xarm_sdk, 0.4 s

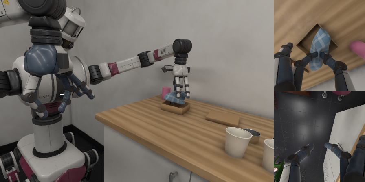R 661 -200 164, 0 0 -100, -22 98 0, 29, tips 0 -24 145, 23 103 129, 0 23 146, -23 103 129. L 641 439 97, 0 0 -100, -76 65 0, 1, tips 0 10 146, 23 -78 145, 0 -9 148, -23 -87 141. Camera 1054 -347 315, -64 72 -25, 74 67 5
right.set_servo_cartesian([660.7, -199.9, 164.0, 179.8, 0.1, -167.4])
right.set_gripper_position(196)
right.move_thumb(0.0, -24.3, 144.9)
right.move_index(23.0, 102.6, 129.3)
right.move_middle(0.0, 22.6, 146.5)
right.move_ring(-23.0, 102.6, 129.0)
left.set_servo_cartesian([641.3, 439.5, 97.0, -180.0, 0.4, -130.4])
left.set_gripper_position(7)
left.move_thumb(0.0, 9.6, 145.6)
left.move_index(23.0, -78.3, 145.1)
left.move_middle(0.0, -9.1, 147.6)
left.move_ring(-23.0, -87.2, 141.2)

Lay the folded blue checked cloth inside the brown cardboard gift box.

right.set_servo_cartesian([660.7, -200.3, 163.9, 179.8, 0.2, -167.4])
right.set_gripper_position(199)
right.move_thumb(0.0, -24.9, 144.8)
right.move_index(23.0, 102.2, 129.9)
right.move_middle(0.0, 23.3, 146.6)
right.move_ring(-23.0, 102.2, 129.5)
left.set_servo_cartesian([640.3, 439.4, 59.9, -180.0, 0.3, -130.9])
left.set_gripper_position(0)
left.move_thumb(0.0, 0.9, 142.1)
left.move_index(23.0, -78.7, 144.9)
left.move_middle(0.0, 4.1, 142.1)
left.move_ring(-23.0, -87.1, 141.2)
